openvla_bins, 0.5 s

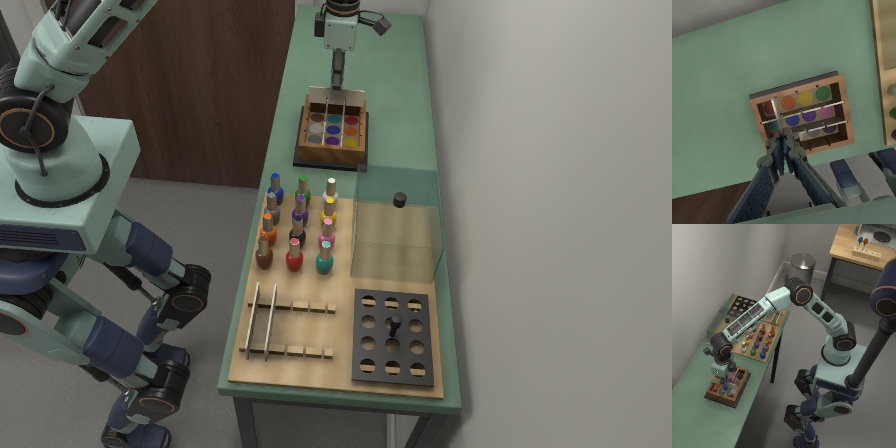R 1 -287 1137, -6 65 76, -6 76 -65, 2. Camera 779, 7 -65 -76

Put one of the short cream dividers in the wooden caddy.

129 132 133 127 127 129 0
